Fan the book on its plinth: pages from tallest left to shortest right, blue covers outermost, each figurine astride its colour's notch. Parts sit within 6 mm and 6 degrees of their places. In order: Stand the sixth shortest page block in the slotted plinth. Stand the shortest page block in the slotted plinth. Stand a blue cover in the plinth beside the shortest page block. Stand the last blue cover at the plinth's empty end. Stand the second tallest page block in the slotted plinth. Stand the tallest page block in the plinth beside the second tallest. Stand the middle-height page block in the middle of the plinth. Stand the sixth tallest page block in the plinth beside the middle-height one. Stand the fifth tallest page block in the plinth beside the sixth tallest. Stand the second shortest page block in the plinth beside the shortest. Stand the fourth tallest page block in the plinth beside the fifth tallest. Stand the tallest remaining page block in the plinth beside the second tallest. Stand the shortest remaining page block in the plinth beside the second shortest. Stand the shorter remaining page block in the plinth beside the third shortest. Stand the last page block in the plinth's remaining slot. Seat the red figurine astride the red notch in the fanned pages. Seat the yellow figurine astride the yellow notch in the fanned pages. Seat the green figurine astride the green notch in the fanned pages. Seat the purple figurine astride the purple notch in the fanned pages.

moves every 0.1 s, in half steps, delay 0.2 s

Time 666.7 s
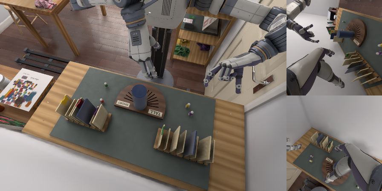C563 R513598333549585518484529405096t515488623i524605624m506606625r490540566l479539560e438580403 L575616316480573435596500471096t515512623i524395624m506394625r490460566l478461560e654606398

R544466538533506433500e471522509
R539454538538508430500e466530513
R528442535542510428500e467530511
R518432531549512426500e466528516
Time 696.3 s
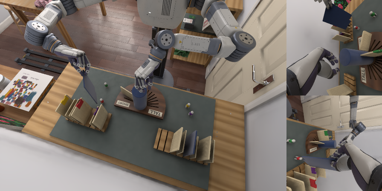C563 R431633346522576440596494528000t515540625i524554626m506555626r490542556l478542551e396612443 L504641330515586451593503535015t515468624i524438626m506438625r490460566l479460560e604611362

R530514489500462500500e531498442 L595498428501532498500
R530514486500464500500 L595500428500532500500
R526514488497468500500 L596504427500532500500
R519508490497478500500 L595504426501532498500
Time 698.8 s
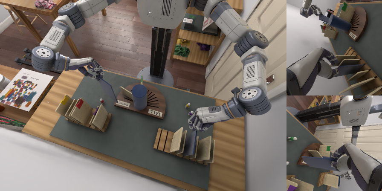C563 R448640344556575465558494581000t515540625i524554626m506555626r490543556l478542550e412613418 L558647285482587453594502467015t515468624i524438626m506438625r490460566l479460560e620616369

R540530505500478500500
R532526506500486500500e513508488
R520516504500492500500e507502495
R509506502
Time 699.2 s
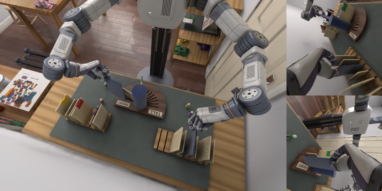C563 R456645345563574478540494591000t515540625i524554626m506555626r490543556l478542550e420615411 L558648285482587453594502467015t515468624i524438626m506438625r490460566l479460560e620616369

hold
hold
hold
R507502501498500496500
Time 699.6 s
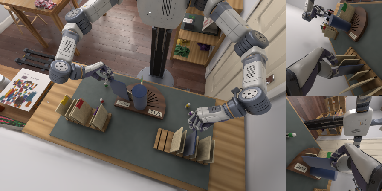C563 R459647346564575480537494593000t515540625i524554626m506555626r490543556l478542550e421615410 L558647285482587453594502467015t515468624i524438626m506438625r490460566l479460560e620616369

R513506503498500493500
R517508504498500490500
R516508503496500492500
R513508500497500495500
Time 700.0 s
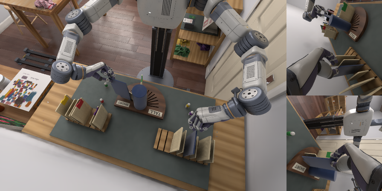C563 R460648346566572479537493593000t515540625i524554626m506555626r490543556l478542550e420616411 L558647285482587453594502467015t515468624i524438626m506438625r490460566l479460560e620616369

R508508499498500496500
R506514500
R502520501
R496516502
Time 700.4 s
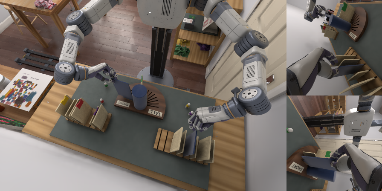C563 R463649346569569478536493593000t515540625i524554626m506555626r490543556l478542550e420618412 L558647285482587453594502467015t515468624i524438626m506438625r490460566l479460560e620616369

R493508502502500504500
R511498493507500514500
R530494486509500521500
R530494486506500518500
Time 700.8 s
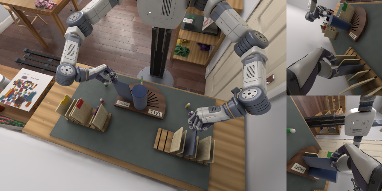C563 R462652347567571479537493593000t515540625i524554626m506555626r490543556l478542550e420620412 L558647285482587453594502467015t515468624i524438626m506438625r490460566l479460560e620616369

hold
R500500500
hold
hold
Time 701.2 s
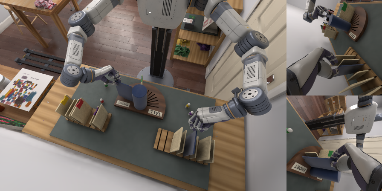C563 R467652344560578481537493593000t515540625i524554626m506555626r490543556l478542550e424617408 L558648285482587453594502467015t515468624i524438626m506438625r490460566l479460560e620616369

hold
hold
hold
R500506500500500497500 L500520487500498503500
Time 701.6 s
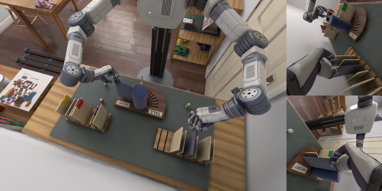C563 R466652345560578481537493593000t515540625i524554626m506555626r490543556l478542550e423617408 L558647285482587453594502467015t515468624i524438626m506438625r490460566l479460560e620616369

R500512500 L499536476502498504500
R500516500500500497500i497489495m500490494 L498542475
R500512497 L497530479500500503500
L498518490
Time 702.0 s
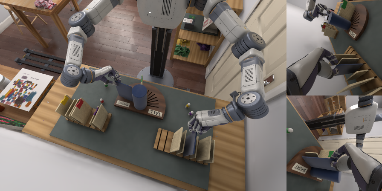C563 R466653345561577481537493593000t515540625i524554626m506555626r490543556l478542550e424618408 L558652282481587454595504468015t515468624i524438626m506438625r490460566l479460560e618617368

Rm499492496
L502498501500500500500
Rt502514495i499492497m499494497 Lt500495500i499506500m500505500
Rt501505499i500497499m500498499
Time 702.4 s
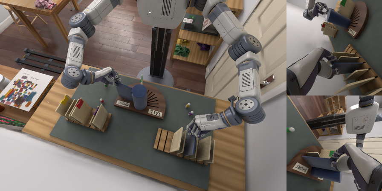C563 R466654345561577481537493593000t515539625i522554626m507554625r490543556l478542550e424619408 L557655280480586454595505468015t515468624i524438626m506438625r490460566l479460560e615619367

Rt500499500i500501500m500501500 Li500506500m500505500
Rt500497500i500503500m500503500 Lt500496500i500506500m500505500
Rt500495500i500505500m500505500 Lt500496500i500506500m500505500
Rt500494499i500506499m500506499r500498504l500498504 Lt500496500m500505500
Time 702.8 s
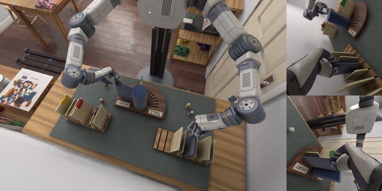C563 R466655344561577481537493593003t515538625i523555626m507556626r490543556l478542550e424619408 L557655280480586454595505468005t515464624i524444626m506443625r490460566l479460560e615619367

Rt500496500i500504500m500503500r500499504l500499503 Lt500496499i499504499m500501499
Rr500498507l501498506 Lt501489496i498506497m499503497r500499498l500500498
Ri501500500m499500500r500500504l501499502 Lt502482493i498508496m499506496r500500497
Rr500500504l500500502 Lt502481492i498509495m499507496l500500497
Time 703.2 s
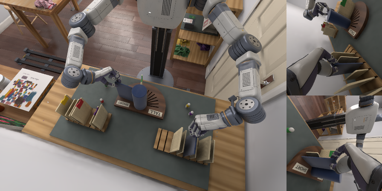C563 R466654345561577481537493593014t515532624i523561625m507561625r490542559l478541553e424619408 L557655280480586454595505468002t515463625i524447626m507446626r490460566l479460560e615619367

R499500502r500500502l500500502 Lt502482493i498511496m500508497r500500497
R495494503r500500502e493490505 L499492502r500500497l501499498
R488484505 L500482500l501499498
R478470507r500499501l500500502 L500470500m499508496r500500497l501499498
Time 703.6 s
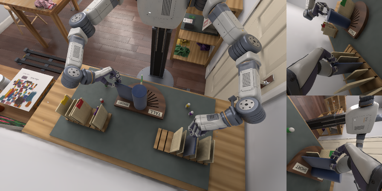C563 R466654345561577481537493593014t515532625i524560625m506561625r490541564l478540557e424619408 L557655280480586454595505468000t515461624i525447626m506446625r490460562l479460556e615619367

R469464508500502500500t500499499i500502500m500501500r500499501 L502460501
R462462507502512501500 L505448515500506500500r500499497l500500498
R454464505506524502500r500500501l501499501 L515438531500514500500
R452470501509532502500 L530436554499522502500l500500498e547476519
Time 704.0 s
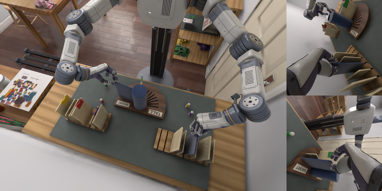C563 R461649346561577480539493592014t515532624i524561625m506562625r490540565l478540559e421616410 L557649280480586454594505467000t516462624i525447626m506447625r491460559l479459554e615617367

R454476495509536502500 L543438570499528502500r499499498
R459484489507538504500 L553454577500536503500
R462490486507538504500 L554472572500540503500r499499499l500499499
R463496482507538504500e478490523 L540490561500542503500
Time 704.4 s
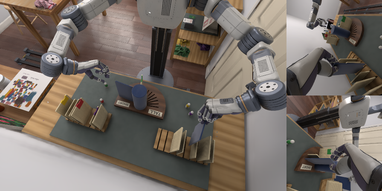C563 R452643345554579471558489581016t515531624i524562625m506562625r490540566l479539560e415614415 L563636292472586457588505453000t516462624i525448626m506446625r490459557l479459552e623613370

R462498480507538504500 L520498551499542502500
R464498480507538504500 L493504542500542500500
R466500482507538504500 L476508537500542500500
R467502480507538504500 L463510531502540501500
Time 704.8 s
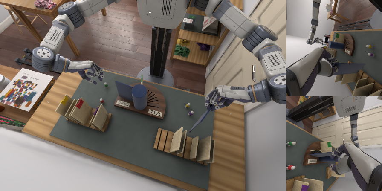C563 R444642341543582463578487562016t515531624i524562625m506562625r490540566l479539560e411612420 L570634304460585466571505430000t516462624i525448626m506446625r490458556l478458551e629613374

R467502480507536504500 L457510529500540503500
R468502478507538504500 L453510528500542503500e457498477
R468502478507538504500 L450512528499542502500e455494475
R470504480507538504500 L445512527500540500500
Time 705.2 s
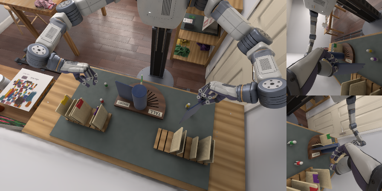C563 R437643337530586458591487539016t515531624i524562625m506562625r490540566l479539560e408612423 L562636311451584479548506413000t516462624i525448626m506446625r490458556l478458551e624614370

R468506478507538504500e490492512 L444514526500540500500
R470506477506538502500e490492512 L445514524499540502500
R471508478506538502500e489490509 L445516524499540502500
R473514480507538504500 L445520524499540502500e442496482
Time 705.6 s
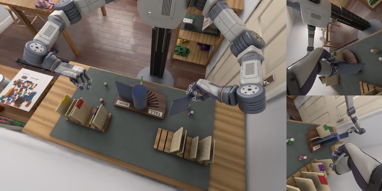C563 R430643332517589457598487512016t515531624i524562625m506562625r490540566l479539560e405611426 L551638317446584493521506402000t516462624i525448626m506446625r490458556l478458551e614613366

R474516478507536504500 L445522522500540500500e437474481
R478522479507532504500 L450526518499538502500e445468487
R481524482506528502500 L457526516499532502500e451464487
R488522487504522501500 L468522513500524503500e463476495
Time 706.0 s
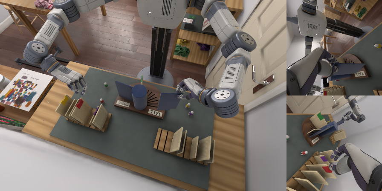C563 R424646328504591459598490486016t515531624i524562625m506562625r490540566l479539560e404610428 L540642322446584508493505400000t516462624i525448626m506446625r490458556l478458551e602612362

R492518491502514501500 L482516506500514500500e471484494
L490508502500508500500e483492499
R501504498502502501500
hold
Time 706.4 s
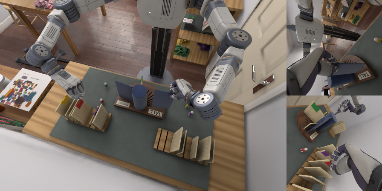C563 R421651325497592461596491473016t515531624i524562625m506562625r490540566l479539560e404610428 L534647324447583516478505403000t515462624i525448626m506446625r490458556l478458551e594606360

hold
hold
L494502500503498505500
L489506504506496508500t502482493i496511495r500499500
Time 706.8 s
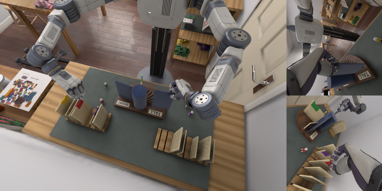C563 R422651325497592462596492472016t515531624i524562625m506562625r490540566l479539560e404610428 L534647324447583516477505403000t515462624i525448626m506446625r490458556l478458551e593606360

L486508504508496509500
L487508502506498508500
L489508501505498507500
L490510502503498505500
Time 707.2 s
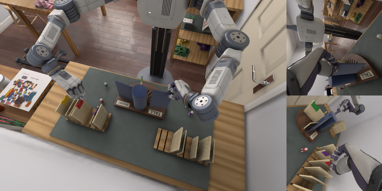C563 R421651325497592462596492472016t515531624i524562625m506562625r490540566l479539560e404610428 L532648325443580518479507402000t515462624i524448626m506446625r490457556l478458551e592608360

L496516502
L500520500
L506516500
L504506498498500496500
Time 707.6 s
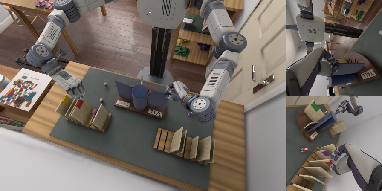C563 R421651325497592462596492472016t515531624i524562625m506562625r490540566l479539560e404610428 L530650325440578519480509402000t515462624i524447626m506446625r490457556l478458551e591610360

L487498502496500486500
L466494506495500478500
L468496507497500482500
L485498503498500490500
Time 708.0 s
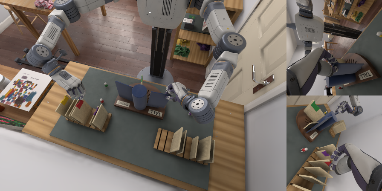C563 R422651325497592462596492472016t515531624i524562625m506562625r490540566l479539560e404610428 L529652325445581518480508402000t515462624i523447626m506447625r490457556l478458551e591611360

R500500500 L500500500
hold
hold
hold
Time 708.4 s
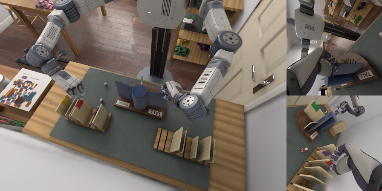C563 R421651325497592462596492472016t515531624i524562625m506562625r490540566l479539560e404610428 L526652326450585517481508402000t515462624i523447626m506447625r490457556l478458551e586609360

hold
hold
R502522491 L500506500500500503500
R504540483500500503500 L502512501502500504500
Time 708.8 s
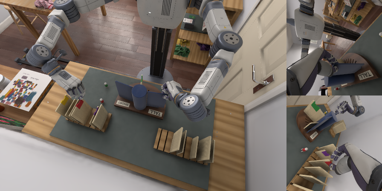C563 R421651325497592462596492472016t515531624i524562625m506562625r490540566l479539560e404610428 L526652326450585517481508402000t515462624i523447626m506447625r490457556l478458551e586609360

R504546483 L501514498
R502534486 L500512497
R498518493
R498506499
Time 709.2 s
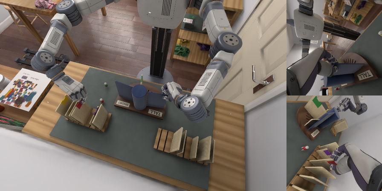C563 R422658323496592462596493472016t515531624i524562625m506562625r490540566l479539560e406613425 L527654326449584518481509402000t515462624i523447626m506447625r490457556l478458551e587610360

hold
Rt500504500i500496500m500496500 L502500501t502486495i498508497m499506497
Lt501495499i499503499m500502499
Ri500496500m500496500 Lt500501500i500499500m500499500
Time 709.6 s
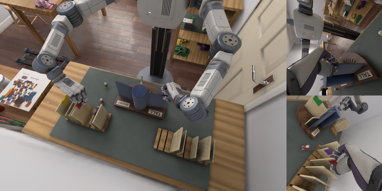C563 R422659322496592462596493472016t515531624i524562625m506562625r490540566l479539560e407614424 L526654326449584518481509402000t515462624i523447626m506447625r490457556l478458551e586611360

Rt500503500i500495500m500496500 Lt500503500i500497500m500497500
Rt500503500m500496500 Lt500505500i500494500m500495500
Ri500495500m500496500 Lt500505499i501490500m500494499r500501502l500501501
Rt500503500i500495500m500495500 Lt500503500i500494500m500496500r500502506l501502505
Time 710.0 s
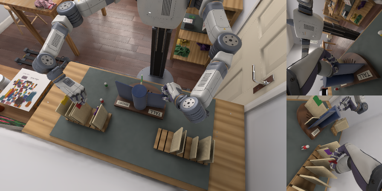C563 R422659322496592462596493472006t515536624i524557625m506557625r490540566l479539560e407614424 L527654326449584518481509402004t515464625i523445626m506444625r490457556l478458551e586611360

Rt500499500m500498500 Lt500501500i500498500r500501505l500501504
Rt501506498i499498499m500498499r500500499l500501499 Lt500499500r500501503l500501503
Rt502514495i498496497m500496497r500500497l500500497 Lt500499500r500500502l500500502
R500500500t502519493i498494497m499494496l501500497 Lr500500502
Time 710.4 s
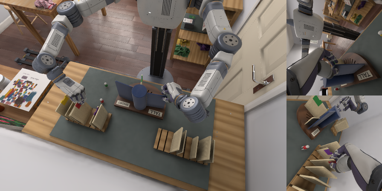C563 R422659322496592462596493472003t515535624i524553626m506553626r490540566l479539560e407614424 L527654326449584518481509402014t515468624i524439626m506439625r490459561l478460555e587611360

R500492500t502517494i498493497r500500497l501500497 L504492498r500500502l500500502e501486498
R500482500i498492497m499493496r500500497l501501497 L511482496r500500502e504482498
R500470500m500492496r500500497 L519468493r500500502l500500502
R503462503500502500500r500500497l500500498 L525460492499498502500t500501500i500499500m500498500r500500502
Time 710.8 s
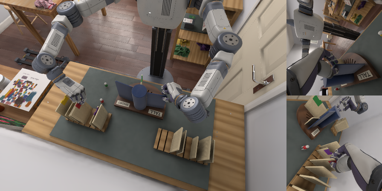C563 R422658322496592462596493472000t515539623i524554625m506554625r490540563l479539556e407614424 L527653326449584518481509402013t515467624i524439626m506439625r490459563l478460557e587610360

R514450514500506500500r500500497l500500498 L529460491497488503500l501500501
R528442526499512502500e468466541 L530466489496478507500r500501501e564480505
R546436544499518502500t501515494r500501497l500501498 L529472485495468512500t500501500l501501501e576482512
R563438559499522502500 L528480482494464513500
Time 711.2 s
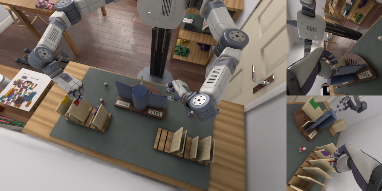C563 R423650324495592462595493470000t515539624i524554625m506554625r491540559l479540554e406611426 L532646324447584514486507401015t515468624i524438626m506438625r490459565l478460559e591606360

R575450572500524500500 L525492479492462512500
R583464576500524500500 L522498477492462512500
R586478575500524500500r499501499l500501499 L518506476492462512500
R587486577500524500500e486470541 L516508475494464513500
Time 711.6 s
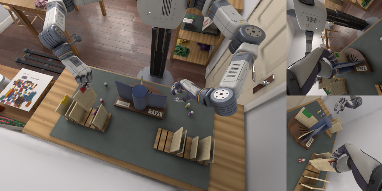C563 R434640334488592462590494457000t515539623i524554625m506554625r491541557l479541552e398603438 L536643320439580498507503400016t515469624i524438626m506437625r490460566l479461560e606605363

R589492578500524500500e491470532 L516512475494464513500e556528527
R591496578501522498500 L515510473492462512500
R593500576501522498500r500502499 L514512475492462512500
R591502572500522500500 L514512475492462512500
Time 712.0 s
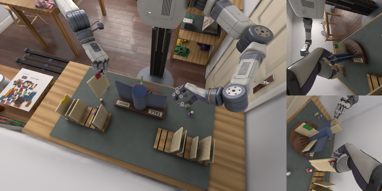C563 R453636351481591465581494441000t515539623i524554625m506554625r490542556l478542551e395597447 L540644313436573476535500406016t515469624i524438626m506437625r490460566l479461560e618608367

R594504569500522500500 L514514475492462512500
R596506566502522501500 L512514473492462512500
R600508561502522501500e538472425 L512514473494464513500
R602508555500522500500 L512514473494464513500
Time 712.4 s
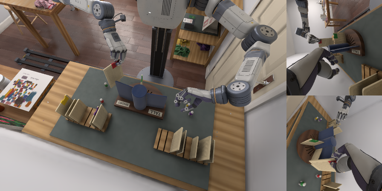C563 R471637366476591468571494430000t515539623i524554625m506554625r490543556l478542551e396595445 L543646307440566455559499419016t515469624i524438626m506437625r490460566l479461560e628612373

R605508550500522500500 L510514472492462512500
R607510547500522500500 L509514474492462512500e530508526
R610510538502522501500 L508514475492462512500e526504522
R613510528502522501500 L508514475492464512500e520504517
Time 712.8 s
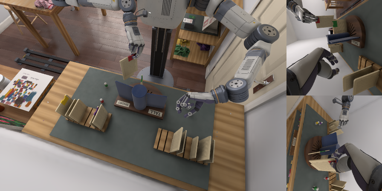C563 R489638377471591471561494421000t515539623i524554625m506554625r490543556l478542551e406589427 L545648302447560440576501435016t515469624i524438626m506437625r490460566l479461560e635615378

R614512511499520502500 L504512477492468512500
R614514492499520502500e649488417 L501510480494472510500
R600514462500518503500e629498441 L502508486496478507500
R585514433500516503500e605506460 L499506492497486503500
